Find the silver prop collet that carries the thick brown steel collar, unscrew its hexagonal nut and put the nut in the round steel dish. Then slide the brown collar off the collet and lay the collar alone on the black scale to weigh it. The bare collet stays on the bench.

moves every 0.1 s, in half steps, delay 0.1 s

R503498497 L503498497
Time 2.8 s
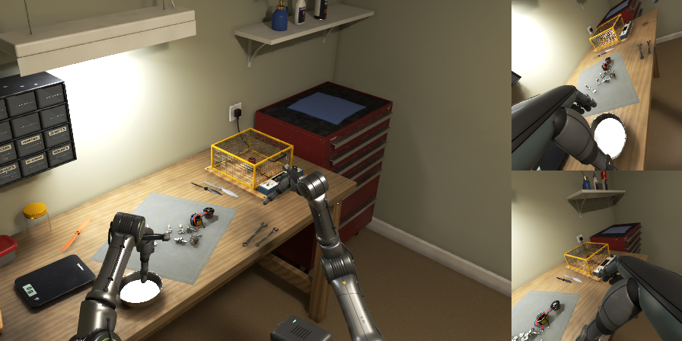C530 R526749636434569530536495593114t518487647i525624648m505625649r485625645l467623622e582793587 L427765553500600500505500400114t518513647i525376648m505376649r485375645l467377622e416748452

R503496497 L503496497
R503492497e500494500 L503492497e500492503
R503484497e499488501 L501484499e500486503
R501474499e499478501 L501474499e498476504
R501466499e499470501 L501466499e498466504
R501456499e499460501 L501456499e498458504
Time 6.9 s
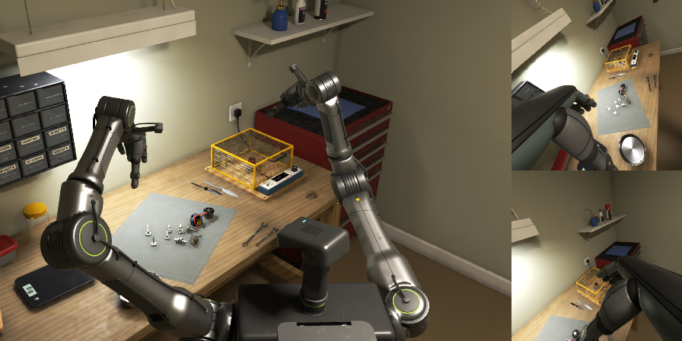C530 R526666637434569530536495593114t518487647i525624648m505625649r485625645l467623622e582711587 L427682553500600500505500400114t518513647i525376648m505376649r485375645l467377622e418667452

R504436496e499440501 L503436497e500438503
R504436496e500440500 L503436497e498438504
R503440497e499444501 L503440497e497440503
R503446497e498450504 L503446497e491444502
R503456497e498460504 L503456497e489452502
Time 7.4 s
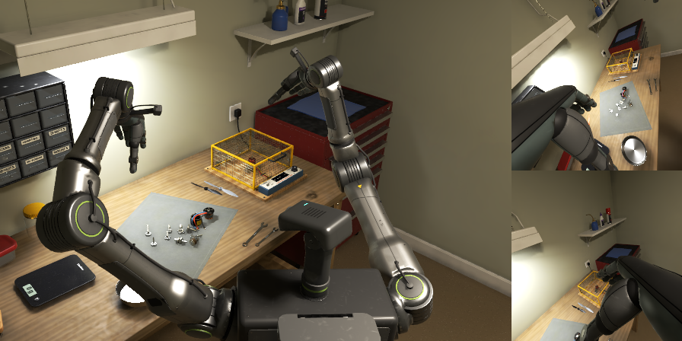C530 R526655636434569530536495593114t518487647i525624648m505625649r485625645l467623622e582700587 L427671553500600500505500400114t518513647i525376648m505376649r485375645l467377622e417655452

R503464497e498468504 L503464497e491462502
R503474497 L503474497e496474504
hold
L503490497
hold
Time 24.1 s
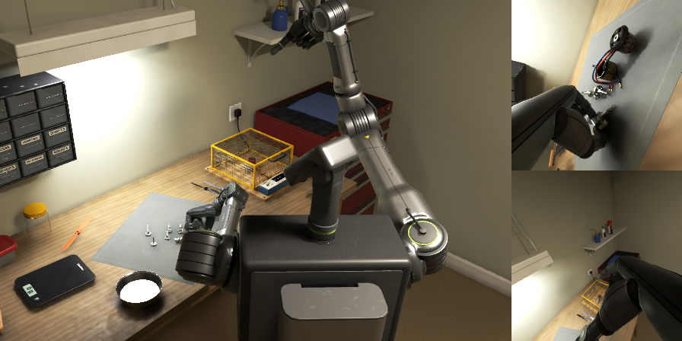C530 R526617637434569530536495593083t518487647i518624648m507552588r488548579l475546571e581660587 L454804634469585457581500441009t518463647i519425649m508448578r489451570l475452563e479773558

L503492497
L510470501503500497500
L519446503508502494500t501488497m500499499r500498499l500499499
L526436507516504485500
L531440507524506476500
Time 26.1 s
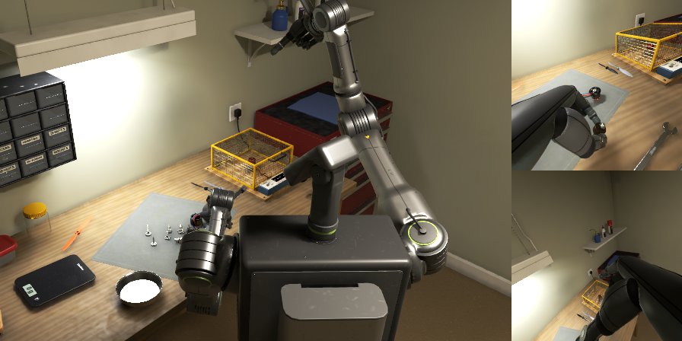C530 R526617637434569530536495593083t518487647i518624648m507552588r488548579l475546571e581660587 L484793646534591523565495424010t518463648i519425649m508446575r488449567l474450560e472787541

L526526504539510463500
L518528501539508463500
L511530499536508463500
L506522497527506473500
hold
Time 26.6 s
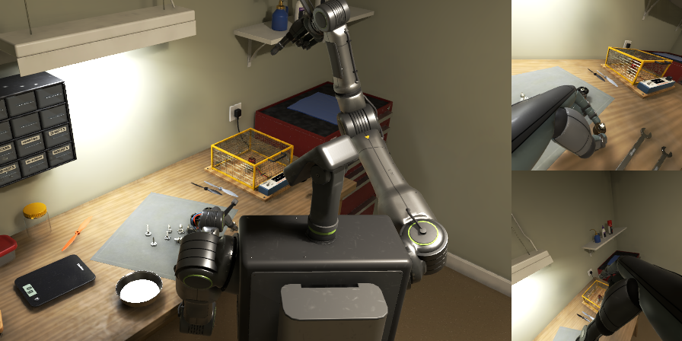C530 R526617636434569530536495593083t518487647i518624648m507552588r488548579l475546571e581660587 L490797648556572540559499419010t518463648i519425649m508446575r488449567l474450560e468795528

hold
L501500499503500497500
hold
L501498499
L501500499
L500508497
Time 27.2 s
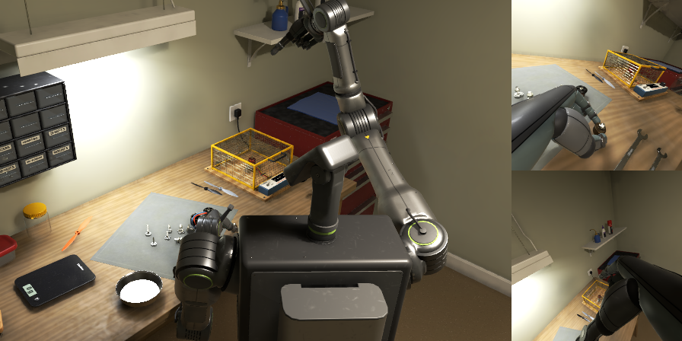C530 R526617637434569530536495593083t518487647i518624648m507552588r488548579l475546571e581660587 L490798648560567543558500419010t518463648i519425649m508446575r488449567l474450560e466797523

L500516497
L501522499
L501524499
L501522499
L501520499
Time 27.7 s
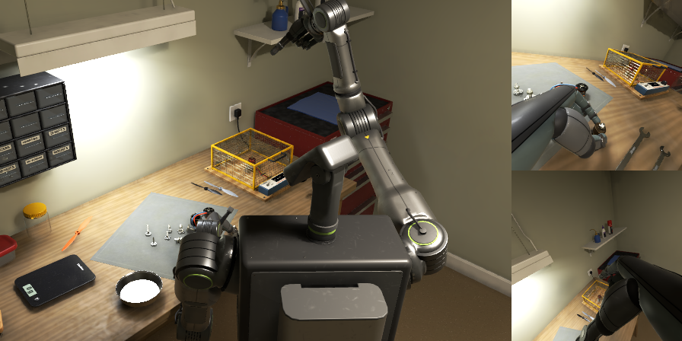C530 R526617637434569530536495593083t518487647i518624648m507552588r488548579l475546571e581660587 L490801648560567543558500419010t518463648i519425649m508446575r488449567l474450560e466797523

L501516496
L501512496
L501506499
L501502499
hold
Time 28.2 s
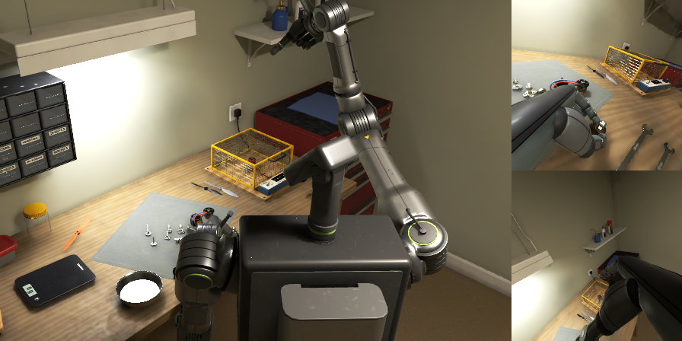C530 R526617637434569530536495593083t518487647i518624648m507552588r488548579l475546571e581660587 L489805648560567543558500419010t518463648i519425649m508446575r488449567l474450560e467798521

hold
hold
Lt501490498i501509498r500500499
Lt500497499i500503499r500500499
Lt500501500i500499500r500500501
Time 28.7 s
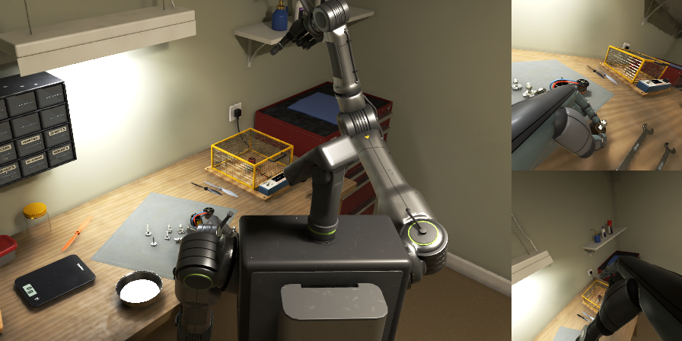C530 R526617637434569530536495593083t518487647i518624648m507552588r488548579l475546571e581660587 L489805648560567543558500419010t518463648i518424649m508446575r488449567l474450560e467798521

Lr500500501
Lt500501500
Li500499500
Lt500503500i500497500
Lt500508500i500493500m500502503r500501502l501502502
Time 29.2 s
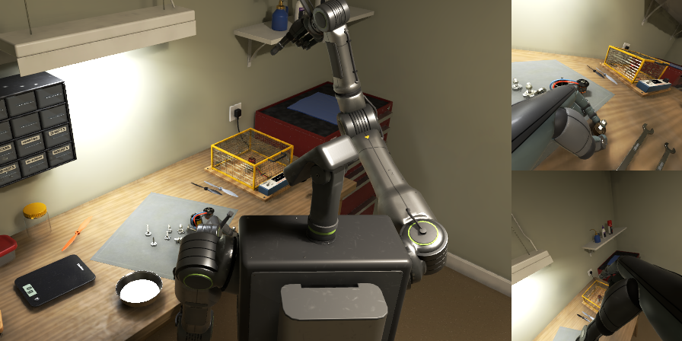C530 R526617637434569530536495593083t518487647i518624648m507552588r488548579l475546571e581660587 L489805648560567543558500419013t518466648i518422649m508446575r488449567l474450560e467798521

Lt500509500i500491500m500501507r500503504l500501504
Lt500507500i500494500m500500507r500503505l501503505
Lm500500507r500501507l501501506
Lm500501506r500500506l500500504
L501496499m500501505l500500504
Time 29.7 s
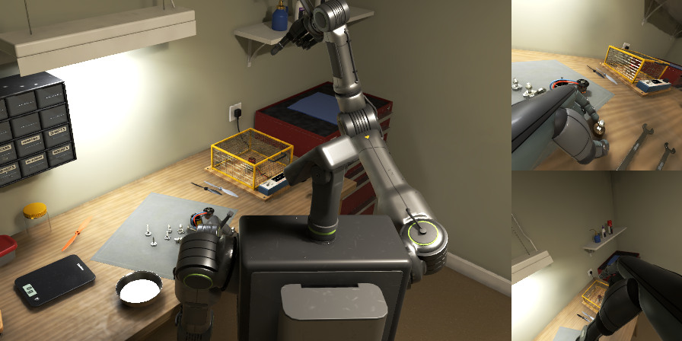C530 R526617637434569530536495593083t518487647i518624648m507552588r488548579l475546571e581660587 L489805648560567543558500419027t518475648i518414649m508448584r488452575l475453567e467798521

L503484500497502506500r500500502
L503472500494502513500
L504464501487504523500r500500501l501500501
L507464501480506531500
L509466502476508538500
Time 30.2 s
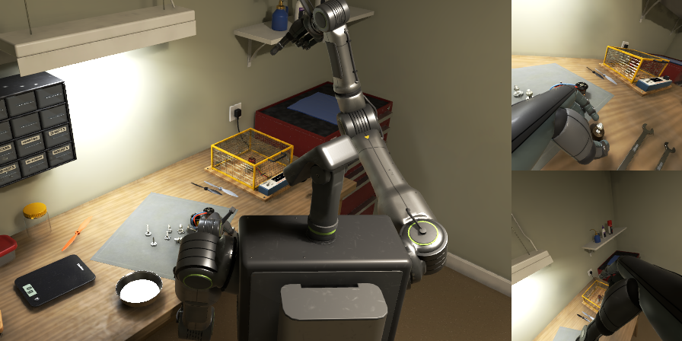C530 R526617637434569530536495593083t518487647i518624648m507552588r488548579l475546571e581660587 L489802648556573540557501418027t518476648i518413649m508448588r488452578l475453570e467797524

L509466502474508541500
L506468503475508542500
L506468503474508544500
L507470501474508544500
L509470502474510544500
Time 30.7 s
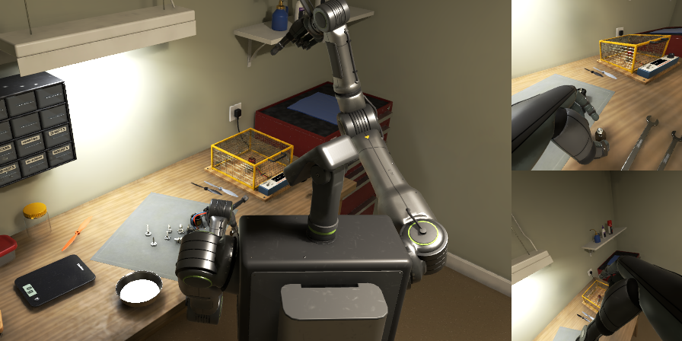C530 R526617637434569530536495593083t518487647i518624648m507552588r488548579l475546571e581660587 L490797648536590524552502415027t518476648i518413649m508448588r488452578l475453571e473791535

L509472502472508542500
L509474502472508542500
L509474502475508542500
L509476502477508541500
L507482501482506529500
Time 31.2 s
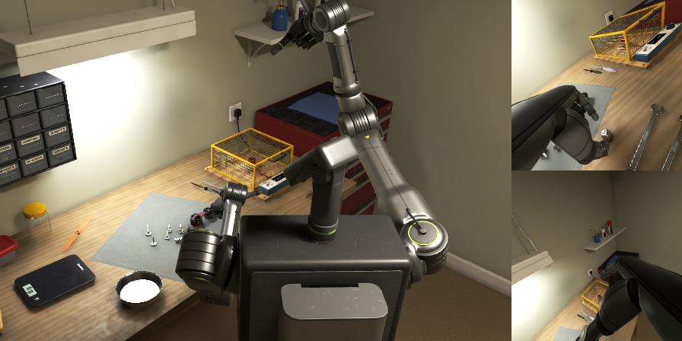C530 R526617637434569530536495593083t518487647i518624648m507552588r488548579l475546571e581660587 L490793648510599507547501412027t518476648i518413649m508448588r488452578l475453571e481783546

L504488498488504519500
hold
hold
L501496499
hold
Li499499500
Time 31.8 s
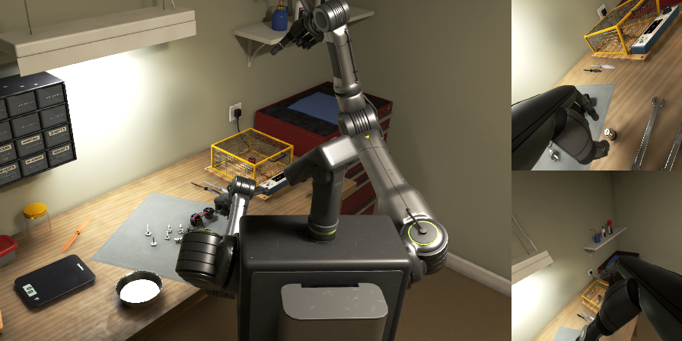C530 R526617637434569530536495593083t518487647i518624648m507552588r488548579l475546571e581660587 L490792648500600500545500411027t518476648i518413649m508448588r488452578l475453571e486779551

Lt518494501i500486501m499499507r500501502
Lt548469491i501463497m498488537r499500520l500502506
Lt560444473i505435480m495438560r495468557l496492534
Lt540428454i510439471m498386534r491406553l485452552
Lt498429447i510463476m500392495r492385515l472412528
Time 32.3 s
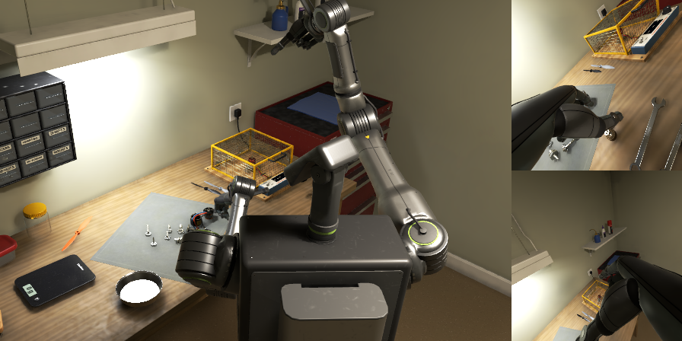C530 R526617637434569530536495593083t518487647i518624648m507552588r488548579l475546571e581660587 L490792648500600500545500411032t578434631i521358638m504410646r486437626l476450596e486779551

Lt484456467i508486488r496415478l481416496
Lt490484487i504492492m501483487r500475487l492461486
Lt499502502i498507507m500501500r501497498l499490492
Lt498517512i490544529m499544521r501525515l500506504
Lt487533516i489583533m500601506r505584511l508542514
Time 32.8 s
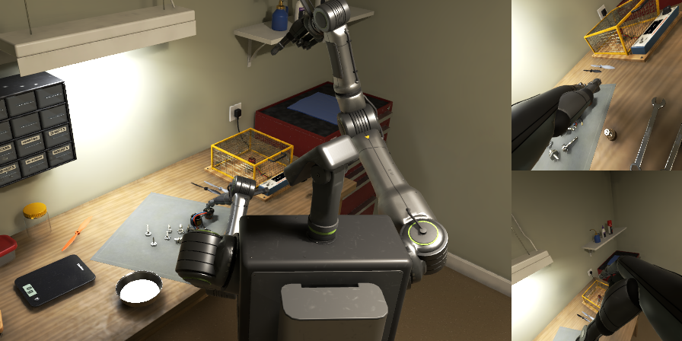C530 R526617637434569530536495593083t518487647i518624648m507552588r488548579l475546571e581660587 L490792648500600500545500411030t571382592i528338625m505328631r480338626l450364610e486779551

Lt473546509i495590517m502608463r508609469l520582493
Lt462550496i500565500m503569444r507579440l521577462
Lt472534492i501530495m502521462r503527448l505542451
Lt484517495i500509498r501503479l505509469
Lt494504495i500503499m500501493r500500494l504500489
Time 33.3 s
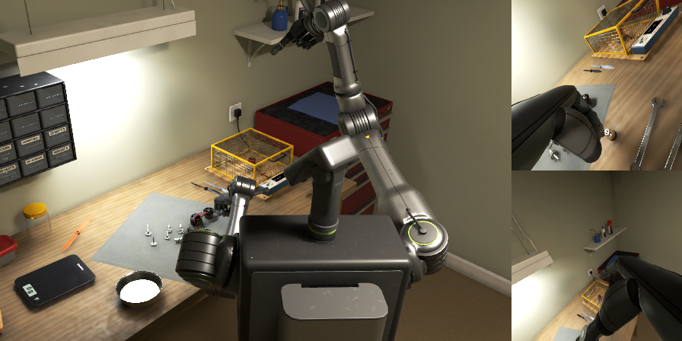C530 R526617637434569530536495593083t518487647i518624648m507552588r488548579l475546571e581660587 L490792648500600500545500411000t530444600i520440649m507448594r488452582l471455577e486779551

R499504501500498500500t500502500i500494501 L501500499500502500500t497502498i500499500l502499496
R488534522497490494500t500505501i500491501 L501506501500514497500t498502498i500502499
R475570545495480487500t500508501i500489501 L503514503498530496500t499502498
R466604564492472485500t500509500i500490500 L503518506498542496500i501504499
R462622571492466482500t500510500i500490500 L503522506500548494500
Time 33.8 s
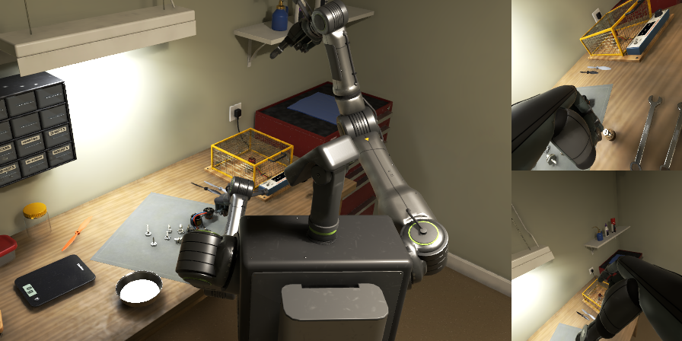C530 R524623640435572525531495595070t518494648i518612649m507552588r488548579l475546571e581663588 L490793648500600499538499407000t525447596i520443648m507448588r488452579l474454571e485779550

R464632570491466483500t500510500i500490500 L503520506501550493500i500501500
R466634564492466485500t500510500i500490500 L501516501502552491500i499498501
R469636558492466488500t500511500i500490500 L504512498505552491500
R470638554492466490500t500511500i500489500 L503508497508552491500
R471642552491466492500t500511500i500489500 L503508497509550490500
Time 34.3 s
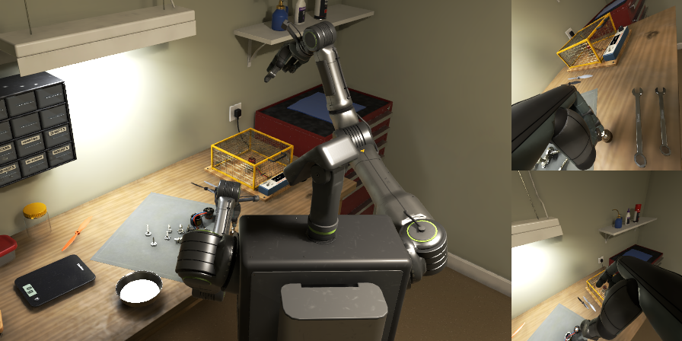C530 R517648653440580506509499600045t518511648i518596649m507552588r488548579l475546571e581677591 L491796650504600500505499400000t525448596i521444648m507448588r488452579l474454571e476781549

R473644548493468493500t500511500i500495500 L501508496509550490500
R475646545493468496500t500510500i500495500 L500506494512550489500
R475648539494470497500t500502500i500495500l500500499 L498502493515548489500i499497501
R476648535496470499500t501512498i502482497m500500497r500501497l500500497 L495496490518548489500i499496501
R477648531494472500500t500501500i500499500m501500500r500500499l501500500 L495486490521546486500i500498501
